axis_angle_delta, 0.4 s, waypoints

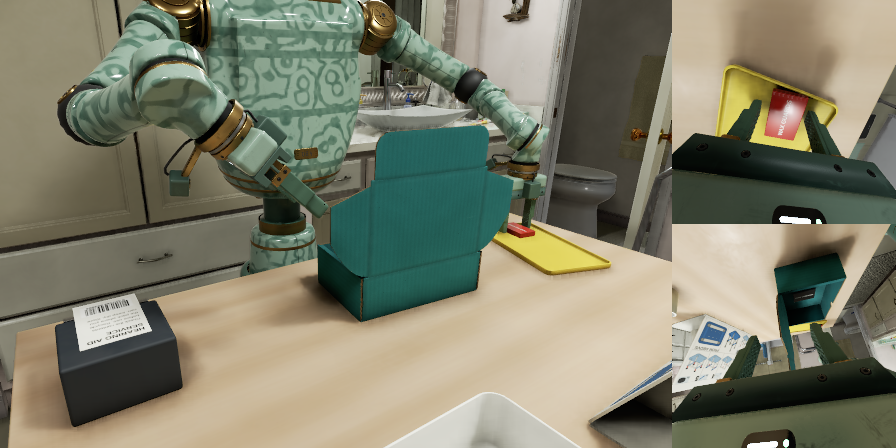R 537 -204 209, 5 71 -70, -100 6 -1, 70. L 405 420 20, -1 0 -100, 14 99 0, 61. Base. Camera 1047 -460 372, -81 49 -33, 51 86 0

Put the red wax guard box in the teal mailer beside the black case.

right position: 0.0 0.0 0.0
left position: 0.1 0.0 0.0; gripper: 5.5
